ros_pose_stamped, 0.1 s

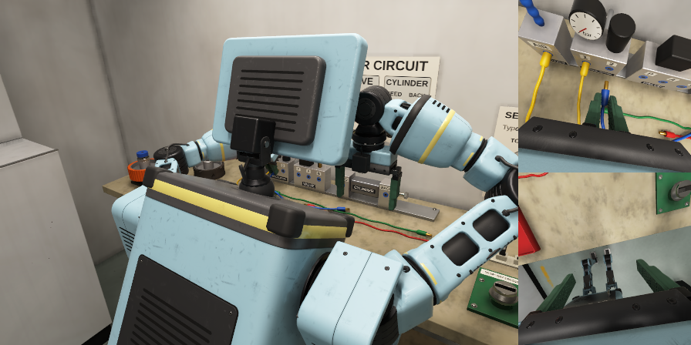R 339 -136 264, 0 0 -100, 0 -100 0, 110. L 680 377 91, 49 0 -87, 1 -100 0, 14. Base. Camera -347 -403 647, 71 59 -40, 61 -79 -7
right_pose: {position: {x: 0.3389, y: -0.1361, z: 0.2643}, orientation: {x: 1.000, y: 0.000, z: -0.001, w: 0.000}}
right_gripper: {position: 0.1100}
left_pose: {position: {x: 0.6799, y: 0.3771, z: 0.0909}, orientation: {x: -0.967, y: -0.007, z: -0.253, w: 0.000}}
left_gripper: {position: 0.0136}
base: {forward: 0.0000, left: 0.0000, turn_left: 0.000}

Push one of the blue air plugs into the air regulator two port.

right_pose: {position: {x: 0.3393, y: -0.1364, z: 0.2655}, orientation: {x: 1.000, y: 0.000, z: 0.000, w: 0.000}}
left_pose: {position: {x: 0.6920, y: 0.3770, z: 0.0829}, orientation: {x: -0.967, y: -0.003, z: -0.255, w: 0.002}}
left_gripper: {position: 0.0000}
base: {forward: 0.0001, left: 0.0000, turn_left: 0.000}
